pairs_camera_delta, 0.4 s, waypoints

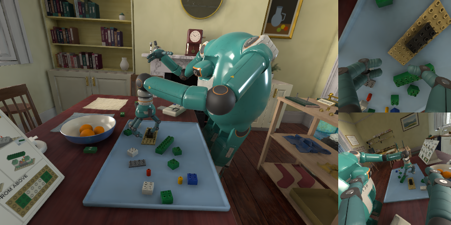R -58 -351 1015, 13 47 -87, -97 25 0, 126, tips 0 -75 146, 12 74 147, -12 74 147. L -103 98 729, -3 93 36, 79 -20 57, 49, tips 0 34 130, 12 -32 130, -12 -32 131. Base. Camera 427, 5 -93 -37

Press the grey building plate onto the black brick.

R: position x=+0 y=+0 z=+0 | L: position x=-7 y=+27 z=-48 rotation rx=+1.0 ry=-24.5 rz=-9.4 grip=+1 thumb thumb_x=+0 thumb_y=+0 thumb_z=+1 index index_x=+0 index_y=+0 index_z=+0 middle middle_x=+0 middle_y=+0 middle_z=+0 | base forward=+0 left=+0 turn_left=+0.0
